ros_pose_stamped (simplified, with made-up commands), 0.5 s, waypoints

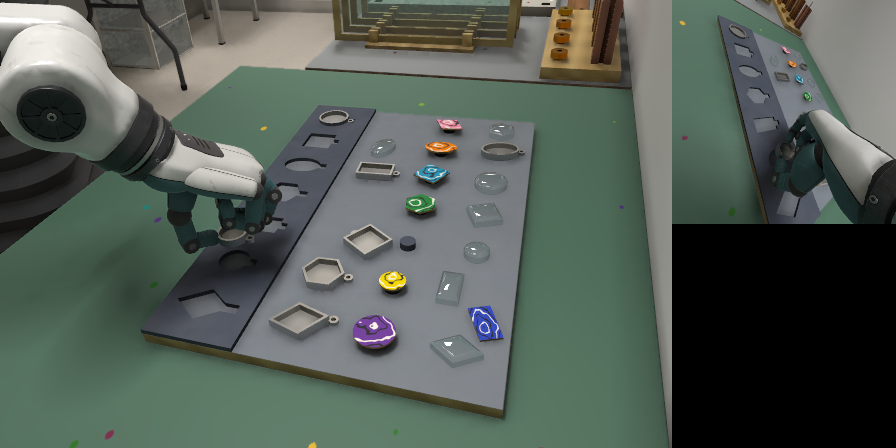R 380 -463 36, 1 0 -100, 96 26 1, 15, tips 17 26 106, 17 68 108, 6 45 64, -10 42 57, -22 41 53. Base. Camera 414 -938 380, 12 80 -59, 98 -20 -8
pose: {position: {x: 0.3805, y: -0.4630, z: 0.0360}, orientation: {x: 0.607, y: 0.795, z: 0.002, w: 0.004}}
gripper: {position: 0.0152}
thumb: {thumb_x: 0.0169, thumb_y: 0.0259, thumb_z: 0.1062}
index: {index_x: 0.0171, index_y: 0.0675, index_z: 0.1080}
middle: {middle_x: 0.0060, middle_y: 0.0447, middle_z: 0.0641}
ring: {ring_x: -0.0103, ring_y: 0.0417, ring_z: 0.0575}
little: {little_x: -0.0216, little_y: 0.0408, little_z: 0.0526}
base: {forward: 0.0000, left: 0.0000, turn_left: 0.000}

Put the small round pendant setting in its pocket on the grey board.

pose: {position: {x: 0.3754, y: -0.4684, z: 0.0303}, orientation: {x: 0.607, y: 0.795, z: 0.001, w: 0.003}}
gripper: {position: 0.0001}
thumb: {thumb_x: 0.0168, thumb_y: 0.0283, thumb_z: 0.1050}
index: {index_x: 0.0174, index_y: 0.0633, index_z: 0.1064}
middle: {middle_x: 0.0060, middle_y: 0.0443, middle_z: 0.0644}
ring: {ring_x: -0.0105, ring_y: 0.0419, ring_z: 0.0572}
little: {little_x: -0.0210, little_y: 0.0404, little_z: 0.0531}
base: {forward: -0.0001, left: 0.0000, turn_left: 0.000}
